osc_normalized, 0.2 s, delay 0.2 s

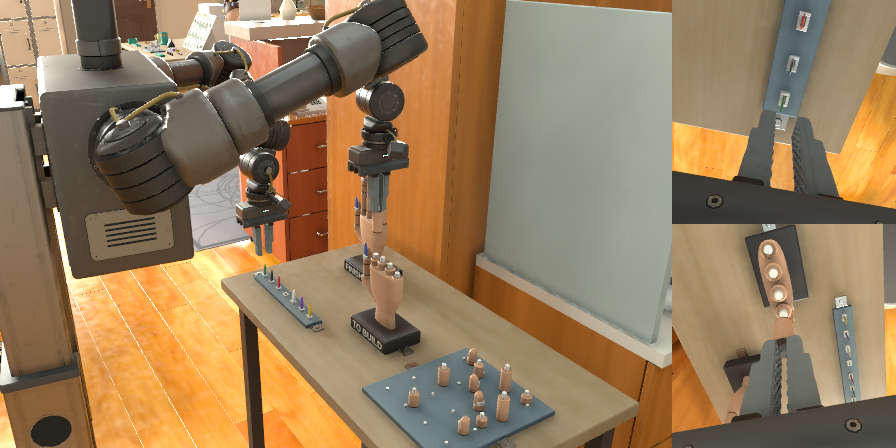R 525 -12 282, 0 -1 -100, -99 -13 0, 7. L 376 291 86, 0 0 -100, -99 -13 0, 15. Base. Camera -26 -1089 749, 36 85 -39, 92 -40 -1

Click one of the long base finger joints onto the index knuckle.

[0.000, 0.000, 0.000, 0.000, 0.000, 0.000, 1.00, 0.000, 0.000, 0.000, 0.000, 0.000, 0.000, 0.73, 0.000, 0.000, 0.000]
